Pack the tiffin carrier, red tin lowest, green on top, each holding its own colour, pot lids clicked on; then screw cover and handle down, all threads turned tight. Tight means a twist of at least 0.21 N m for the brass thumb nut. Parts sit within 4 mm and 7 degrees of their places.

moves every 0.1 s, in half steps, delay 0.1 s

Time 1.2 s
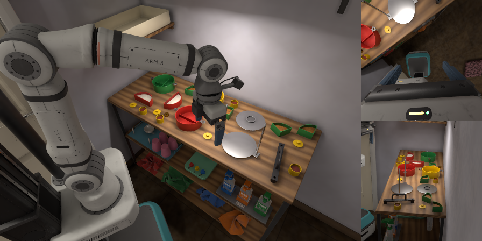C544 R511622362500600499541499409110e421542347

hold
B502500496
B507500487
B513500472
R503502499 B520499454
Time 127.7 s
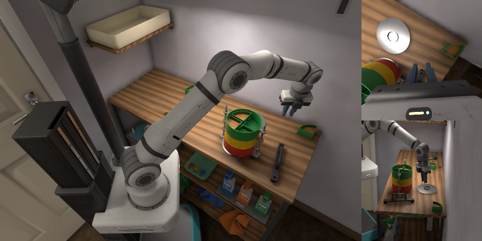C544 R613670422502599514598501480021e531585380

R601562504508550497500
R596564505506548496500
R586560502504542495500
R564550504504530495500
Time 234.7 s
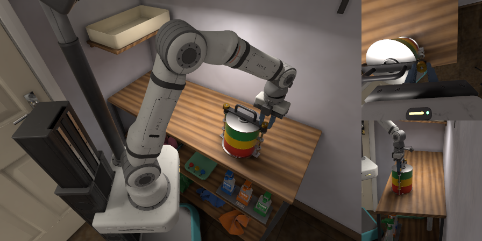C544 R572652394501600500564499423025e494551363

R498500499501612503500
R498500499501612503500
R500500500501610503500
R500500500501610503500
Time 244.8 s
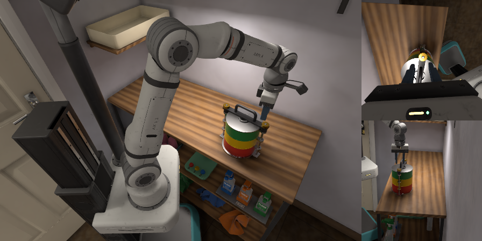C544 R567639399500600500456500410035e488548363

R433470565500444500500
R426484566500440500500
R423492567502438501500
R425502563501436503500
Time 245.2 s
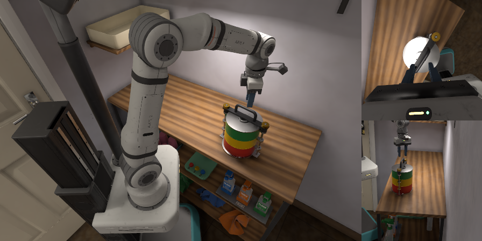C544 R553635413501600500496500400035e479546364

R427506562502436501500
R435516555500434500500
R445522546500434500500
R467530531499440502500
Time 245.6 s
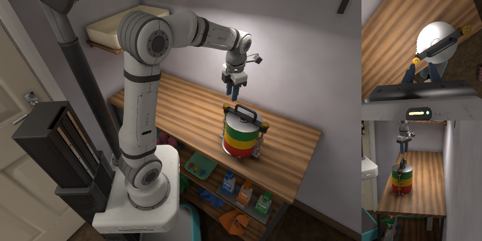C544 R539638424501600500542499409035e475545366

R486532518501448503500
R500532504502462501500
R505530498500474500500
R505524498500484500500
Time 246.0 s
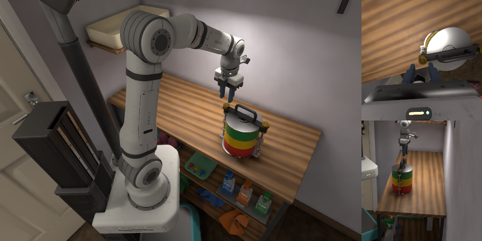C544 R538644426500600500566500425035e477546368

R503516499
R501506498
hold
hold
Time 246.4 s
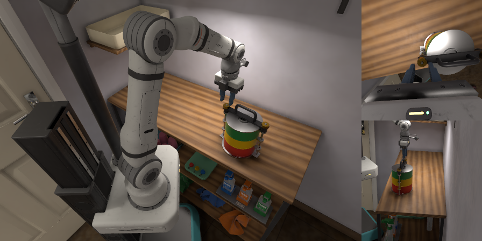C544 R538646426500600500569500428035e477546369

R502510501
R504520502
R504528502
R502526501
R500520500
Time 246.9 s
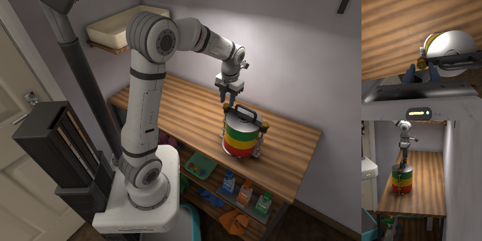C544 R539650426500600500569500428035e479547371

R500512500
R500506500
hold
hold
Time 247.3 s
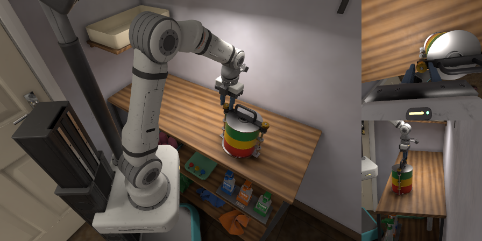C544 R539653426500600500569500428035e480547371

R500500500500500500478
hold
hold
hold
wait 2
